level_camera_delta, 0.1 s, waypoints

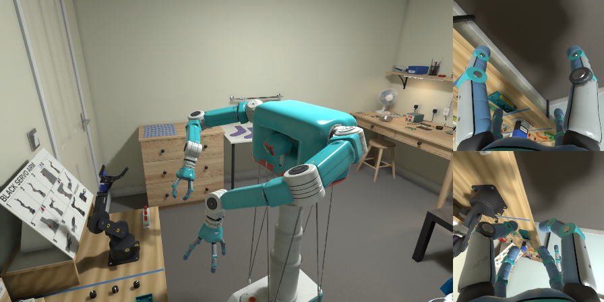R -200 617 998, -23 80 -55, 82 -15 -56, 46, tips 0 -30 123, 29 0 123, 0 29 123, -29 0 123. L -73 691 734, -22 97 -10, 88 24 41, 126, tips 0 73 123, 73 0 123, 0 -73 123, -73 0 123. Base. Camera 1595, 0 38 93, 100 0 0

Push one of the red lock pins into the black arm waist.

R523557546535490503499t500500500i500500500m500500500r500500500 L500500500500500500500 B500500499
